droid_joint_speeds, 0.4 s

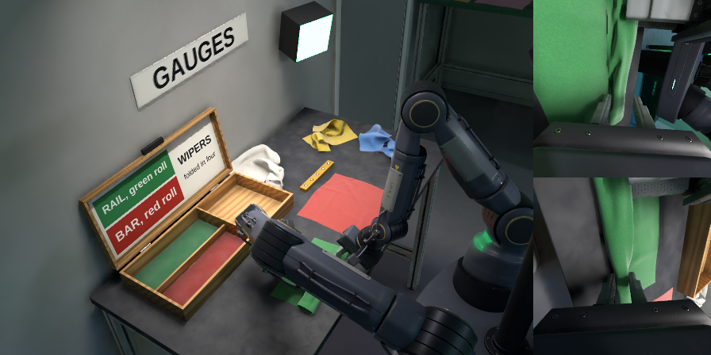R joints -32 50 -9 131 -138 34 65, 422 -60 26, 56 5 -83, 82 7 56, 22. L joints 1 74 19 61 -18 99 -56, 438 70 40, -75 -6 -66, -66 -6 75, 37. Torso joints 493. Base. Camera -66 760 1068, 53 -59 -62, -78 -63 -7

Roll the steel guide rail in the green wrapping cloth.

[-0.78, 0.18, -1.06, -0.38, 0.91, -1.43, -0.64, 0.86, -0.04, -0.36, 0.00, 0.42, -0.14, -0.47, 0.09, 0.63, -0.001, 0.000, 0.000, 0.000]
